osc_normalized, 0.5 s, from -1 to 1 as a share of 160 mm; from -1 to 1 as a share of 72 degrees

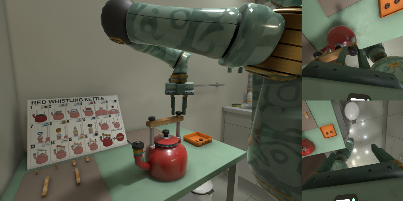R 381 -297 410, 3 1 -100, -1 -100 -1, 110. L 363 174 222, -1 0 -100, -56 -83 0, 33. Base. Camera -42 570 345, 83 -54 -13, -54 -84 0

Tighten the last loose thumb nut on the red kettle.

[0.000, 0.000, 0.000, 0.000, 0.000, 0.000, -1.00, 0.000, -0.001, 0.003, 0.003, -0.002, 0.827, 0.40, 0.000, 0.000, 0.000]
